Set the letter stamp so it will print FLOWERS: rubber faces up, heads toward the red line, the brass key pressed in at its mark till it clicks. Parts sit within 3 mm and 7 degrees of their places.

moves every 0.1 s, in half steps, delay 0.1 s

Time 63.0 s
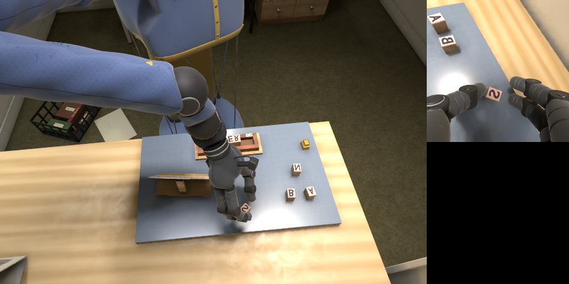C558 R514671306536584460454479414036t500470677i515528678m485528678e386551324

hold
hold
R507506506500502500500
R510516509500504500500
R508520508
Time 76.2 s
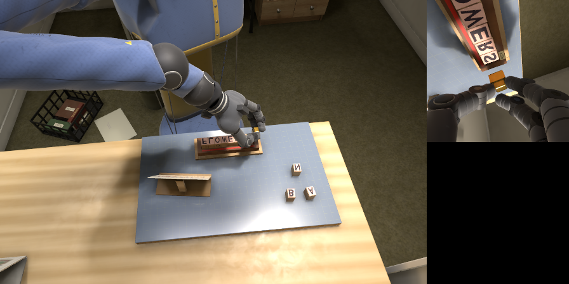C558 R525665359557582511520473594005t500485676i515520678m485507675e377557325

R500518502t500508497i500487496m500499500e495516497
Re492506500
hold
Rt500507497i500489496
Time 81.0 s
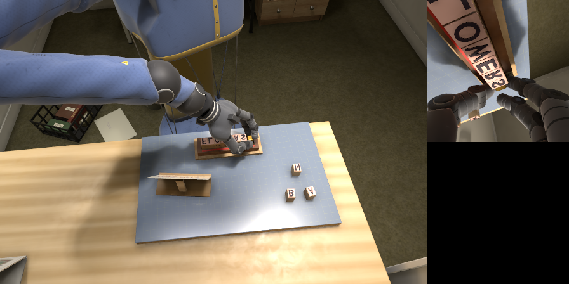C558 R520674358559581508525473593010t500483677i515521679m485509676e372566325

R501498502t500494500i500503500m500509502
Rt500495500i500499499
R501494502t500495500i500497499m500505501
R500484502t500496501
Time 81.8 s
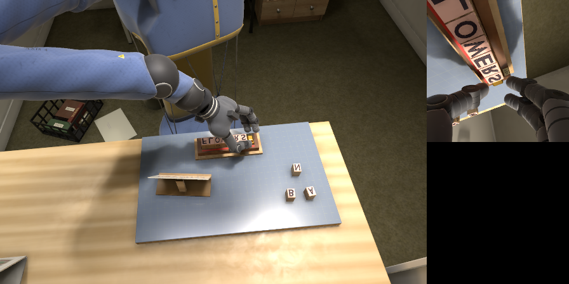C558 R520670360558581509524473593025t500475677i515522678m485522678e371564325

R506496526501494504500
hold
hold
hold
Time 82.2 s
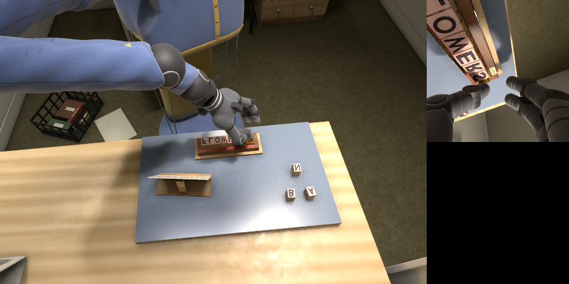C558 R521669365556582512521473594024t500476676i515522678m485522678e375561324

hold
hold
R503504503
R503508503
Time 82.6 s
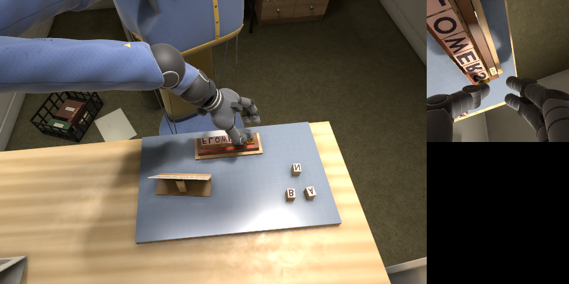C558 R521669365556582512521473594024t500476676i515522678m485522678e375561324

R503510503
R501512504t500499501e498506500
R501514504
R501518504t500496502
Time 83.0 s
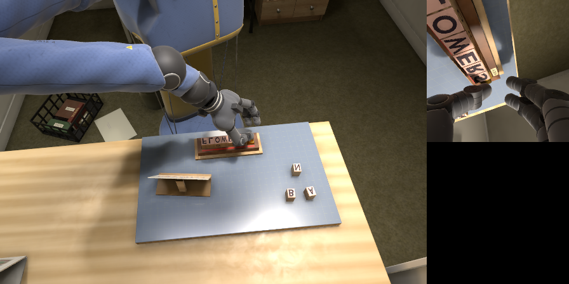C558 R521670364556582511521473594021t500479675i515522678m485522678e376561324

R501498502500500500500
R501496506502500500500t500494503
Rt500494503
hold
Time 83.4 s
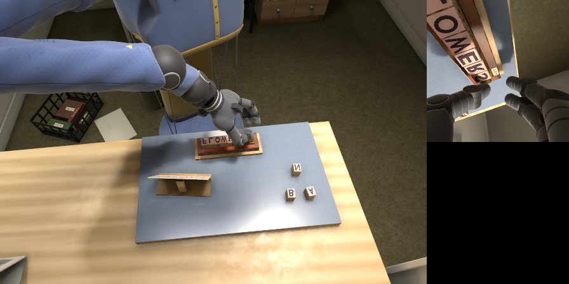C558 R521670364556582511521474594023t500477676i515522678m485522678e376561324

hold
hold
R501492504
R501482504
R501482504t500499500
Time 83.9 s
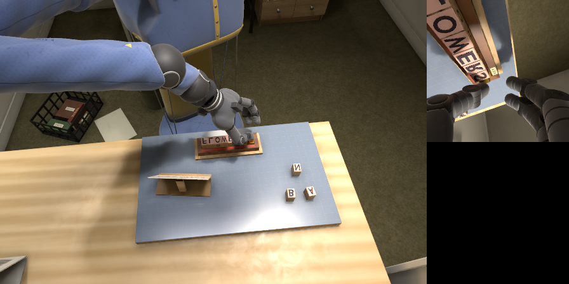C558 R521669365556582511521473594026t500474678i515522678m485522678e376561324

Rt500502499
hold
Rt500502499
R500494502
R496478501
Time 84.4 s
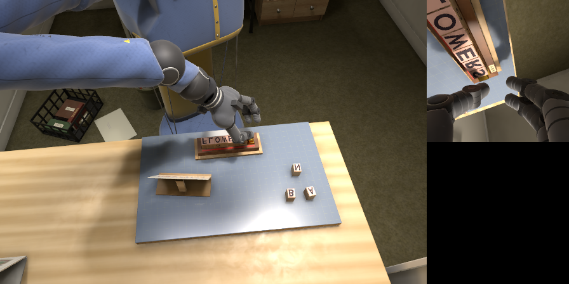C558 R521667365556582511521473594025t500475677i515522678m485522678e375560325

R486456499t500496500i500504500m500504500e469478519
R466428496t500488500i500513500m500513500e438468537
R444408493t500480500i500521500m500520500e409470552
R430396492t500482500i500519500m500519500e392476565
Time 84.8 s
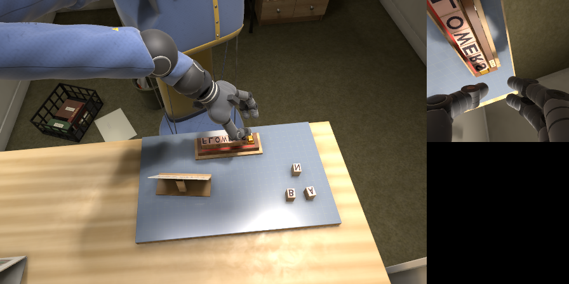C558 R519661364556582511521473594028t500474677i515524678m485525678e369555329

R431394490e393484567
R438406491e409490563
R450422492
R465442494
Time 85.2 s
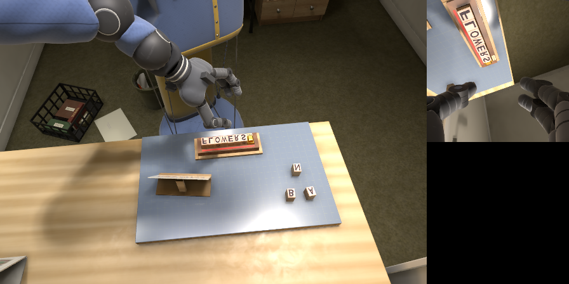C558 R503638361557582511521473594068t500454677i515545678m485545678e348551342

R476462496
R489480502
hold
hold
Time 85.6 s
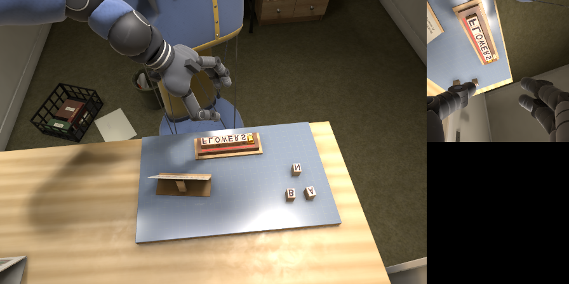C558 R497629360556582511521473594069t500453677i515545678m485545678e340551347

R501498502
hold
hold
hold
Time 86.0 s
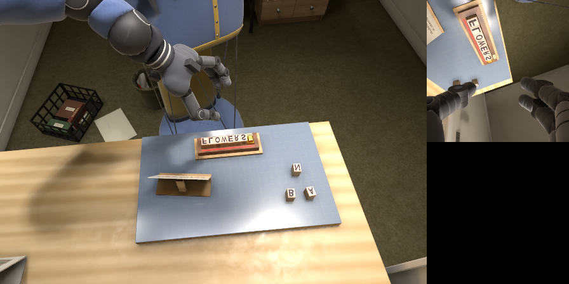C558 R497629360556582511521473594069t500453677i515545678m485545678e340551347

hold
hold
hold
hold
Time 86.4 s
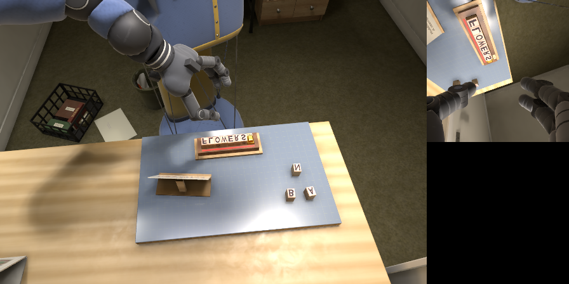C558 R497629360556582511521473594069t500453677i515545678m485545678e340551347

done
